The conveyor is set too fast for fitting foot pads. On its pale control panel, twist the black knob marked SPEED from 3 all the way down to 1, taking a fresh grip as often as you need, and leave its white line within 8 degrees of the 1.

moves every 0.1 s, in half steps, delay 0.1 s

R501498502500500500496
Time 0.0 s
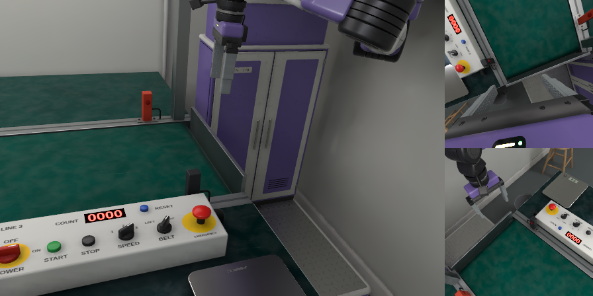C529 R505589491496600494480505598110e568529435

R497498490498498501500
R490500475497496505490
R482504453496490508500
R472508432495486512489
R463512414494484515500
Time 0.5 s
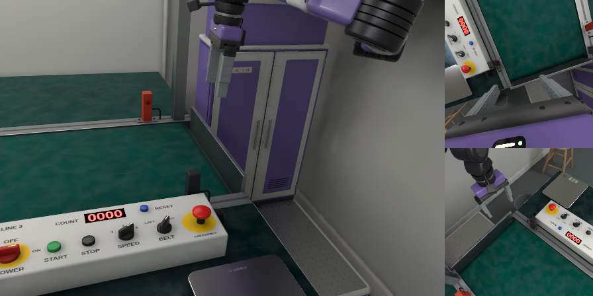C529 R502590483492599492474506596090e571530434

R458514399493480516489
R458516392492478519500
R456518391494476518488
R455520392496476517500
R456524394497476518487
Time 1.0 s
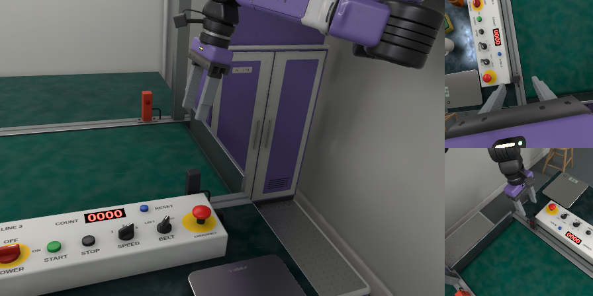C529 R490595454480597484455506589065e580535429

R456526394498476517500
R459530394500474516488e508544491
R459534397500474516500
R459538397501472514500
R462536407502474512500
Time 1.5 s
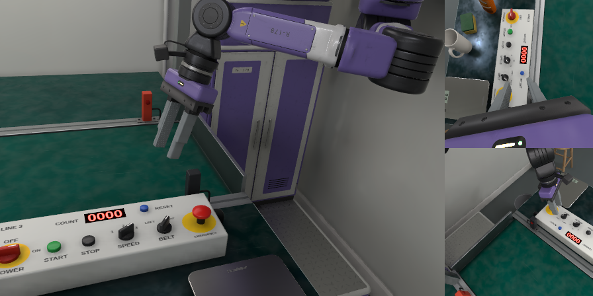C529 R479604425472593478435498576040e582545427

R469534422502476509500
R477528441502482506500
R484520462501486504500
R491510479500492503500
R495502494
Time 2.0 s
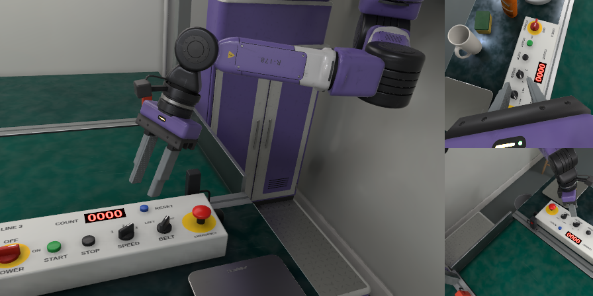C529 R472613408471592475422492562040e577552428

hold
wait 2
R501496502
hold
R503494503
R503492503
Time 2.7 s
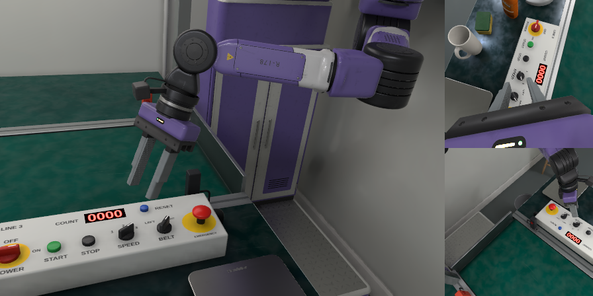C529 R472613407470592475422492562040e577553428

hold
hold
hold
R496514501501498502497
R489530499
R485544497
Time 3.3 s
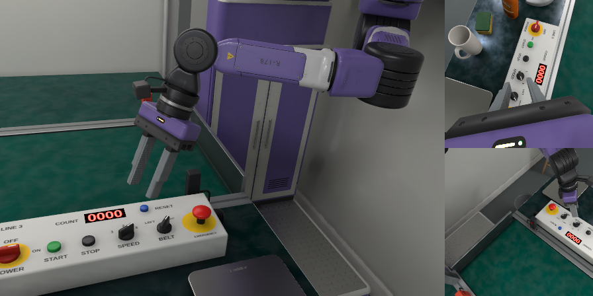C529 R471613407470592475422491562040e577553428

R482552494500498500492
R481556490
R483554488
R487544490
R489530493500500500497
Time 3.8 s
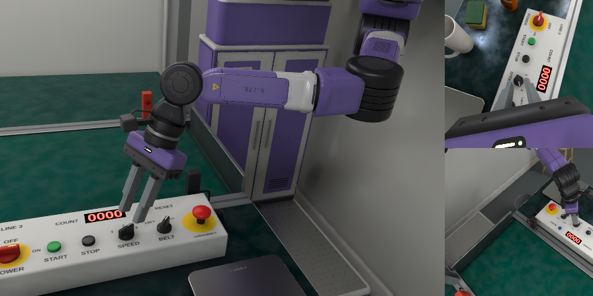C529 R467628405471593476421491561029e571561430

R495516497
R499508498
hold
hold
R501496502500500503474
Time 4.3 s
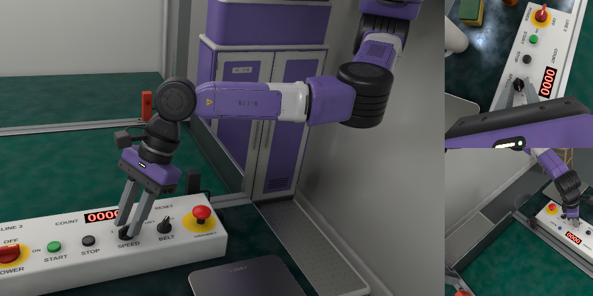C529 R465634404471593476421491561026e569564431

hold
R498498501500500500500
hold
hold
hold
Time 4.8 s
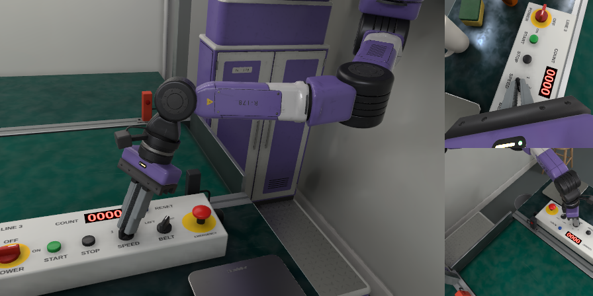C529 R465634403471593476421491561010e569564431

R498496501505488506500
R498496501510472510500
R498498501516454513500
R500498503520442517500
R500498503522432521500
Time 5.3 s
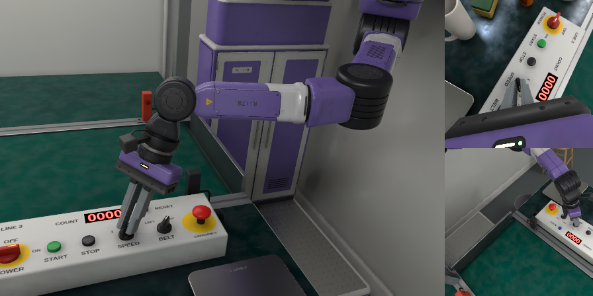C529 R465634403471593475409482538011e569565431

R500498503525426521500
R500498503526424522500
R500496503525426524500
R500496503525426524500
R500496503525426521500
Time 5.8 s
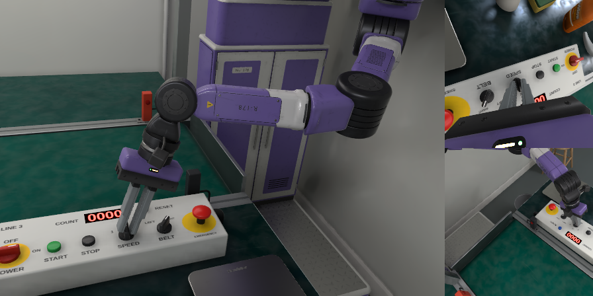C529 R465634403471592475413463467012e569569432

R500494503525426521500
R500494503525426521500
R500494503522430521500
R500496503520436517500
R500498503516450516500
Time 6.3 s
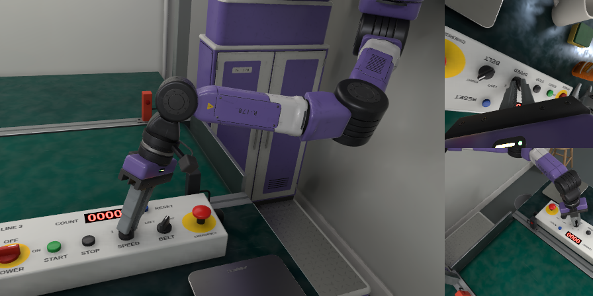C529 R465633403471593476469467411012e569575433

R500498503512466511500
R501500502507482505500
hold
hold
R501500502498502501515
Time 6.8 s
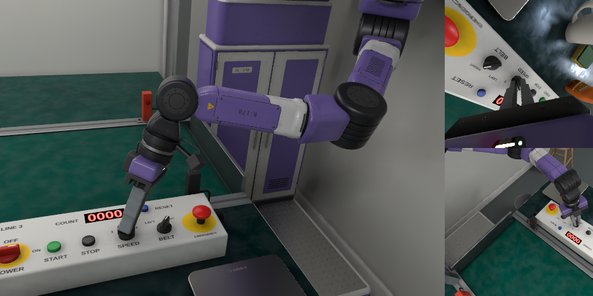C529 R465633403471593476486471405011e569576433

R501498502
hold
R501494502
R504488505
R507478505500500500503
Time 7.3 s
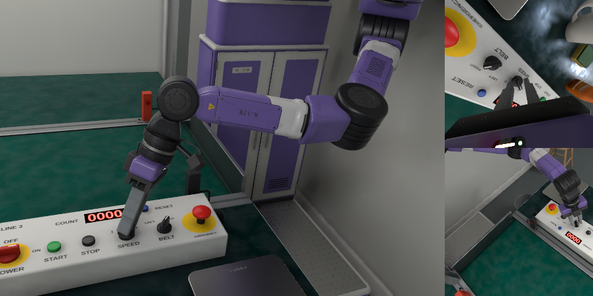C529 R465633404470592476485470406026e569576433

R513460510
R518440516500500500528
R525420521498500501500
R529408523497500503527
R529408523e524472488
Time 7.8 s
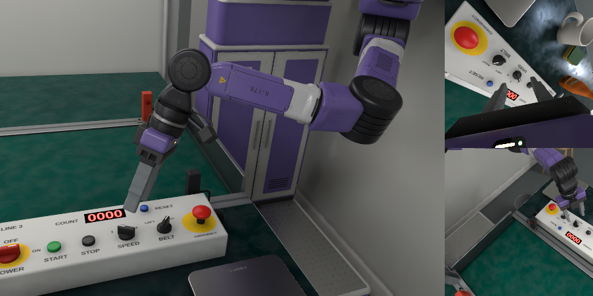C529 R470618408469592475486469406067e573571430

R525418521498500501503e512492495
R520438517e504500499
R515458511500500500500
R508478506e500500500
hold
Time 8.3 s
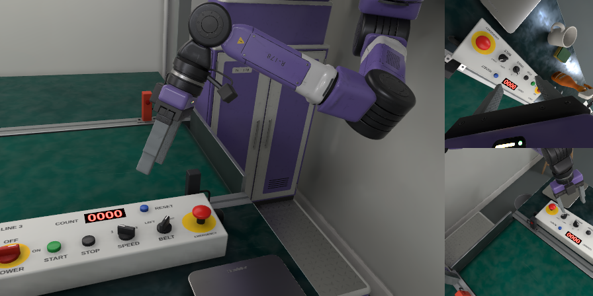C529 R475601412468591473486468406080e577567428

hold
hold
hold
hold
hold
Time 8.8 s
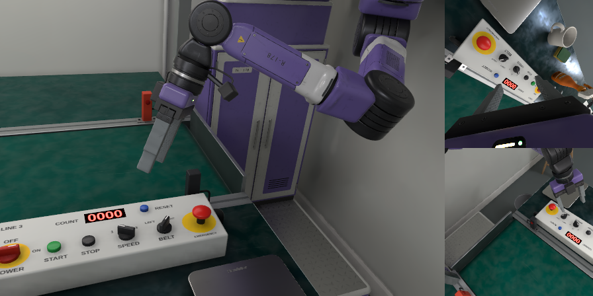C529 R475601412468591474486468406080e577568429

hold
hold
hold
hold
hold
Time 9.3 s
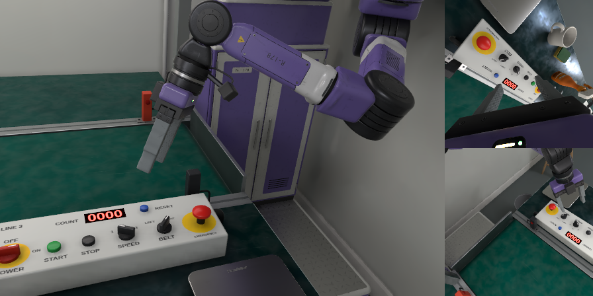C529 R475601412468591474486468406080e577568429

done
